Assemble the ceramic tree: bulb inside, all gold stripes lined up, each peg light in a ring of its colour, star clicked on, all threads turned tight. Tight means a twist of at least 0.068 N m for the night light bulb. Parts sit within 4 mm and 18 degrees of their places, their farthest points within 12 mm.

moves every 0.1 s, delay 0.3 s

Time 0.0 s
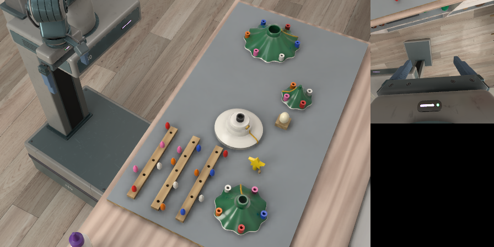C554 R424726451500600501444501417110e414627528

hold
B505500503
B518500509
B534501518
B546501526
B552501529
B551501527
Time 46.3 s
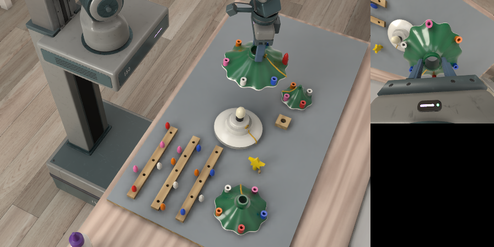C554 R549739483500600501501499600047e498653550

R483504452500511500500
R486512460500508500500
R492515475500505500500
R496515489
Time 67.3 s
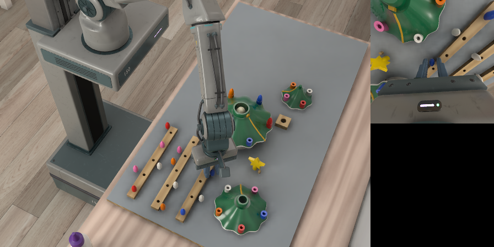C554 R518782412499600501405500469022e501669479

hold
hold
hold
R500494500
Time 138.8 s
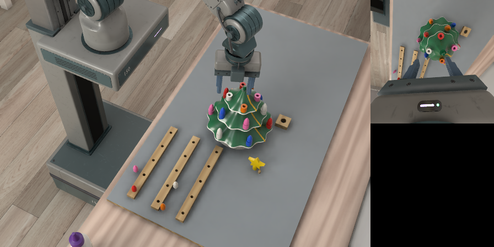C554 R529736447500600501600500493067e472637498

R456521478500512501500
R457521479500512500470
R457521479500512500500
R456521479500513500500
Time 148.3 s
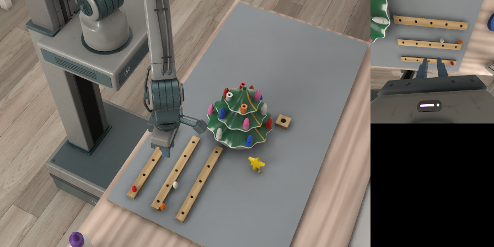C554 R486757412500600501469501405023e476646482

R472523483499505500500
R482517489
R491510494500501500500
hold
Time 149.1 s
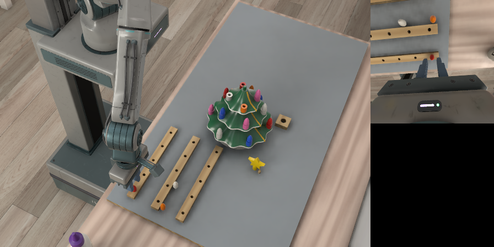C554 R465774399500600501455501411023e472658464

R500518501
R500519501
R499514500
R499508500
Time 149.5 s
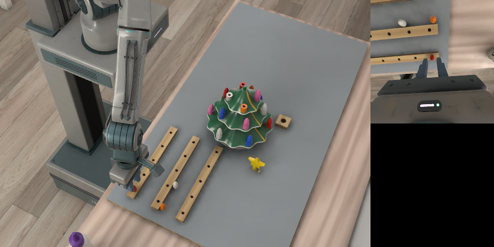C554 R465776399500600501455501411023e472658463

hold
hold
R500500501499500500486
R500500500
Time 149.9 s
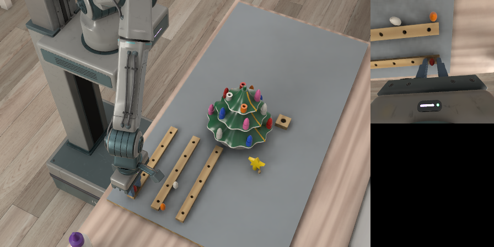C554 R465782399500600501455501411023e472661461

R501499500500500500500
hold
R500500500
hold
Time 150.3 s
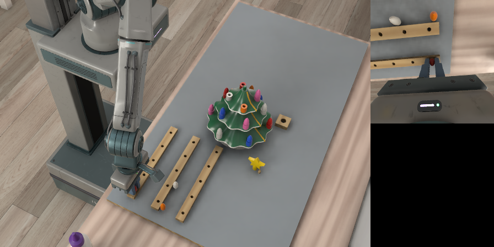C554 R465782399500600500455500411013e472661461

hold
R500493500
R502485502
R510477510500501500500
R519473519500503500500
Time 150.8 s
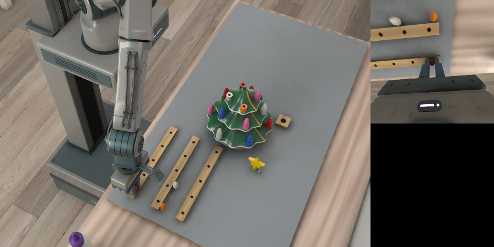C554 R465782399500600501455501411012e472661461

R528472528500505500500
R533473534500507500500e515479538
R535475536500509501500
R535476536501511501500
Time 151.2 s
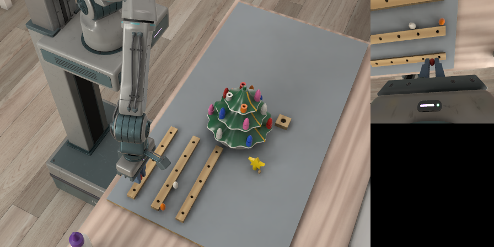C554 R472770407500600500451500413012e474652472

R535476536501512500500
R535476536500513499500
R535476536500514500500
R536477535500515500500
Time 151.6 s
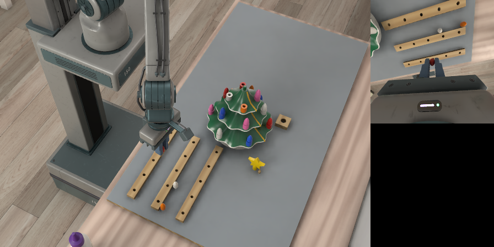C554 R486761420499600500440500420012e479646485

R536477534501515500500
R536477535501515500500e501493532
R537477533500515500500
R540478532500514500500
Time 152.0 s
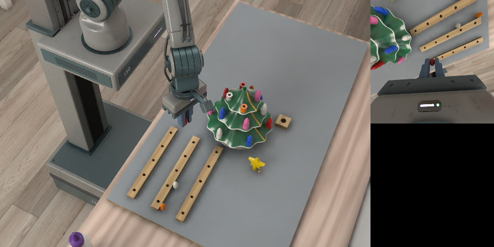C554 R501751436499600500424499434012e479640501

R542480530500513500500
R544482527500512500500
R544484525500510500500
R542487521500508500500
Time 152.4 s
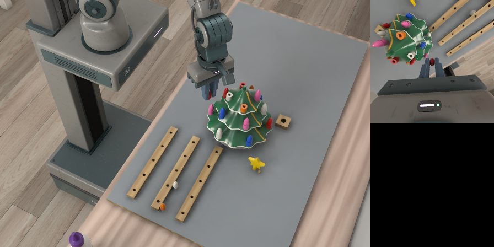C554 R517741450499600500412499452012e479637514

R532493514501505499500
R520499508501503499500
R509501503
R503501501
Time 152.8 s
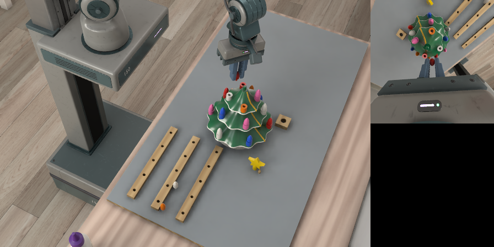C554 R535734460498600500406498465012e484639521

hold
hold
hold
hold
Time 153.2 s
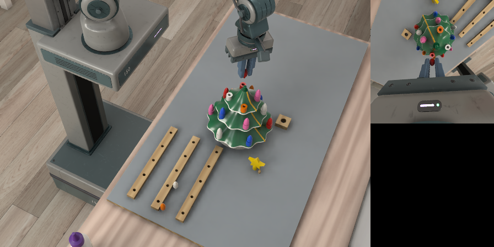C554 R539735461499600500406499466012e486640522

R500507500
R500515501
R500518501
R500516500e509506501
R499513499
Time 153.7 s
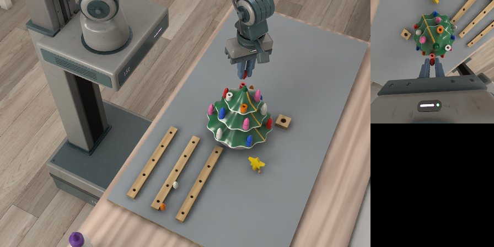C554 R539737461499600500406499466012e487641521

R500510500
hold
hold
hold
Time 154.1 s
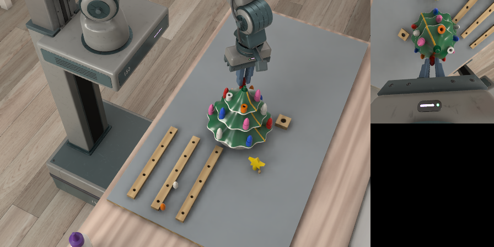C554 R539743461499600500406499466012e490643521

R500500499500500500510
hold
hold
hold
hold
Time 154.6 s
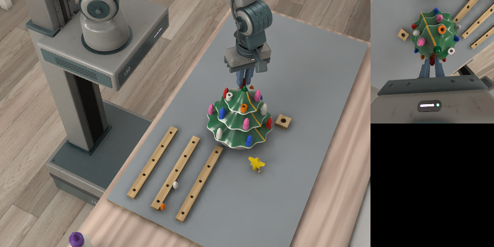C554 R539744461499600500406499466017e491643521

R500499500
R500493500
R500485500
R495481498
R486482494
R474489487
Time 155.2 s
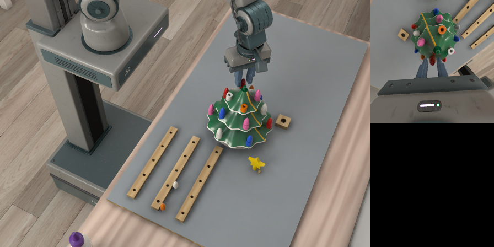C554 R539743461499600500406499466022e490643521

R462499478
R457508470
R459514465
R465517462500501500500
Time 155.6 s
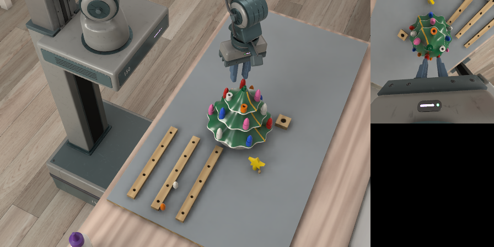C554 R533736459499600500406499466022e485639521

R469520459
R472523457e515515470
R474524456
R476524456
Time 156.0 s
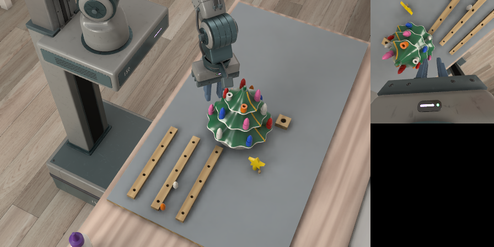C554 R516741444500600501406500467022e482639512

R476523455499501500500
R476523455
R477524455
R477524455
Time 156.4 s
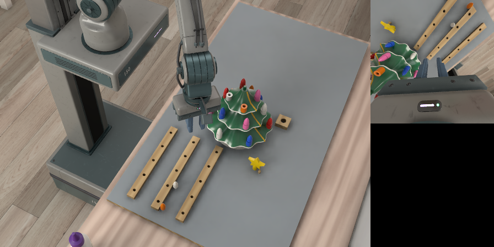C554 R505751425499600501406500467022e488646497

R477524455500501500500e500529460
R478524457e498530462
R479523459e495530464
R483520467
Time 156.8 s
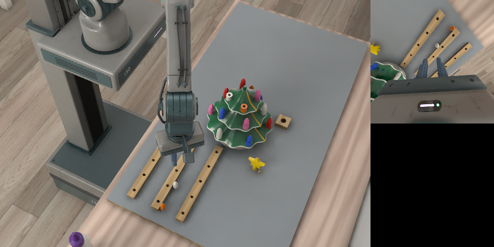C554 R495762406499600501405500468022e489656480

R489516479
R495510490
R498504496
hold
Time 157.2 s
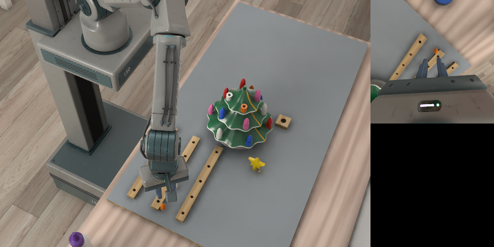C554 R486772389499600501405500469022e487669464

hold
hold
R500509501
R499518501
R499520500
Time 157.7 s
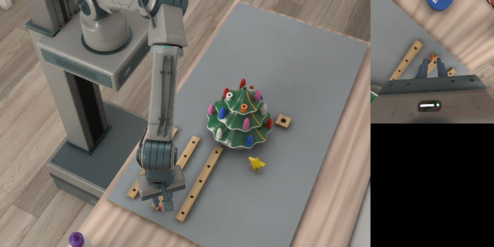C554 R485774386500600501405500469022e487672462

R500515500
R500507500
R500502500
hold
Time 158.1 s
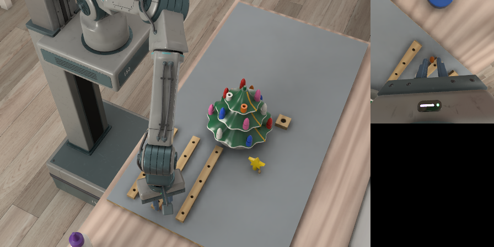C554 R485780386499600501405500469022e487674460

R500500500500500500486
hold
hold
hold
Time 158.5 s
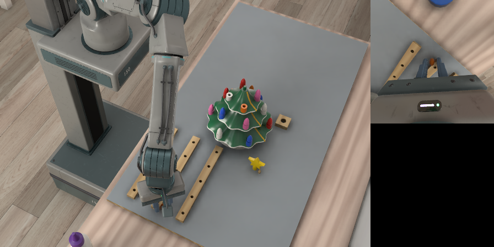C554 R485782386500600501405500469022e487675459

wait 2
R500494500
R502486501
R508478508
R515473516
R523472525
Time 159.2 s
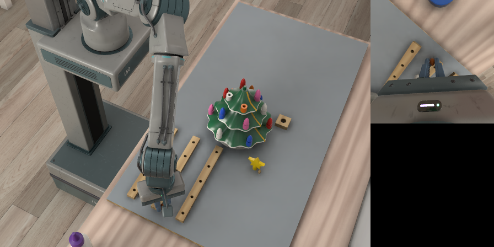C554 R485781386499600501405500469013e487675459

R529472531
R532473534
R532474534500499500500e511481535
R532475533
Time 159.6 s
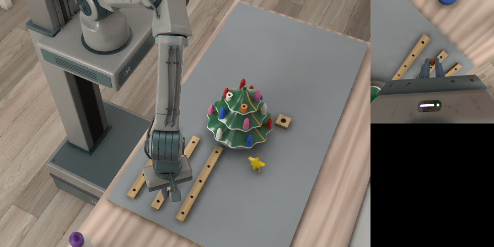C554 R491771392500600500405500469013e489667467

R533476534
R532475534
R532475533501499500500
R533475533
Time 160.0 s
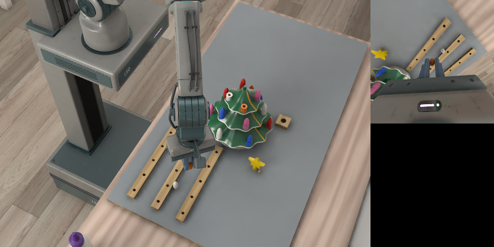C554 R505759407500600500405500468013e493658483

R532475534
R532475534
R532475533500499500500e501492527
R531477531
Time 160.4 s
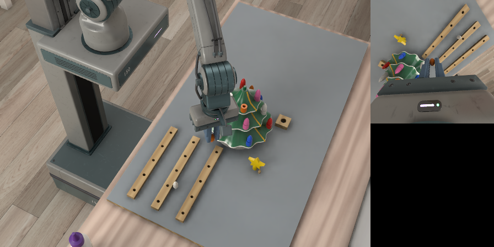C554 R520747423500600500406500467013e493650499

R529480529
R521488522
R513495514
hold
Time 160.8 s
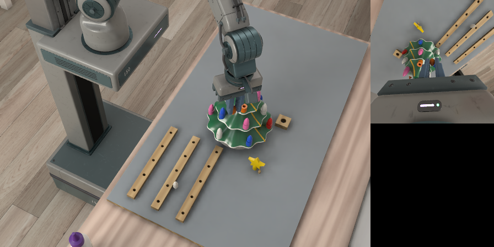C554 R532738436499600500406499466013e493647507

R501500502
R500500500
hold
hold
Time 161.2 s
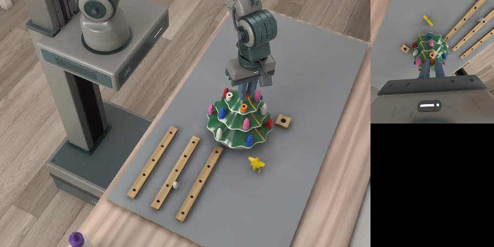C554 R538735442499600500406499466013e493646511

hold
hold
R500501499
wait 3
R500507500
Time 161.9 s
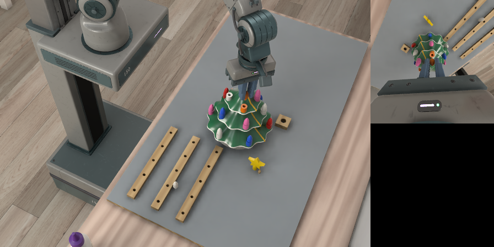C554 R539735442499600500406500466013e493646511

R500515500
R500518500
R500516499
R499513500
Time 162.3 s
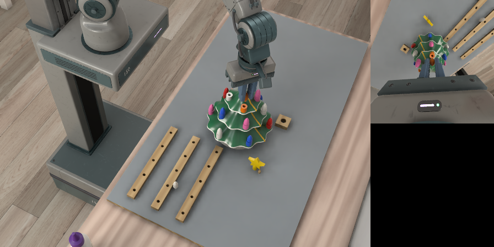C554 R539738442499600500406499466013e494647511

R499509500
R500504500
R500501500
hold
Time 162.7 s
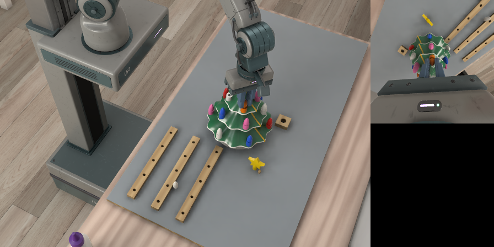C554 R538743442499600500406499466013e496649510

hold
R500500500500500500510
hold
hold
hold
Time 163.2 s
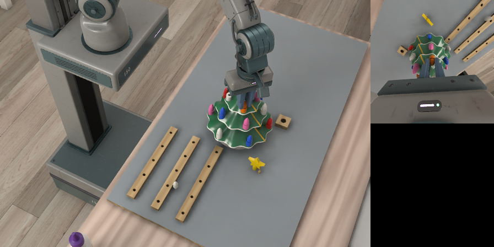C554 R538744442499600500406500466013e496649510

hold
R500499500
R500497500
R500490500
R499484499
R494481495500499500500
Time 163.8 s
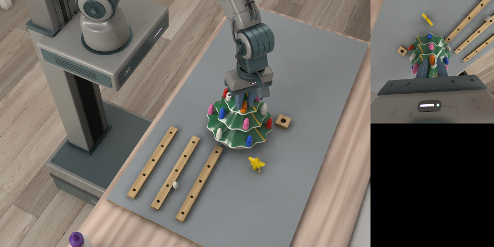C554 R539744442499600500406499466023e496649510

R487483489500498500500
R476492479500496500500
R467503471500493500500e494499484
R464515468500490500500
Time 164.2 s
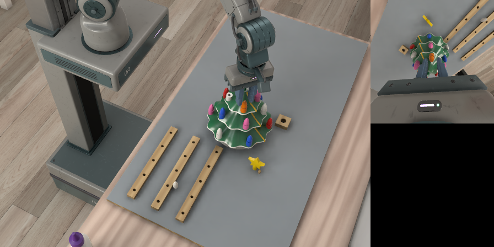C554 R538738441499600500406499466023e494647510

R465524469500488500500
R466528470500487500500
R467531471500487500500
R469533473500487500500
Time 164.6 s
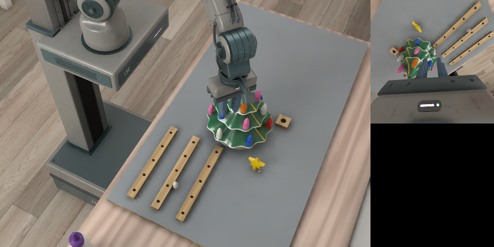C554 R525739430500600500410500456023e491646504

R469533474500487500500
R469534473500488500500
R469534473499490500500
R471533475499492500500
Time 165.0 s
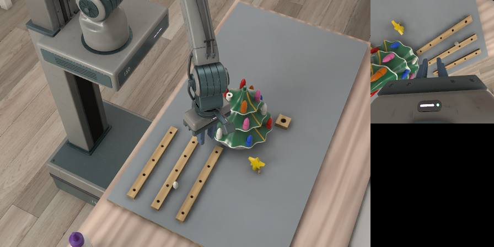C554 R511752418500600501420500440023e490650491

R475530478500494500500e498518473
R483524485500496500500
R490516491
R496508497
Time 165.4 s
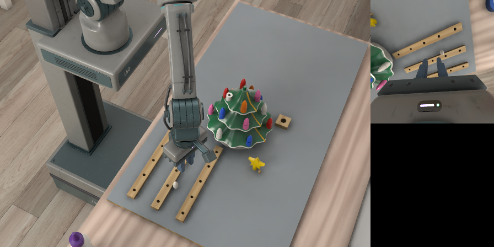C554 R497768405500600501431501427023e487659474

hold
hold
hold
hold
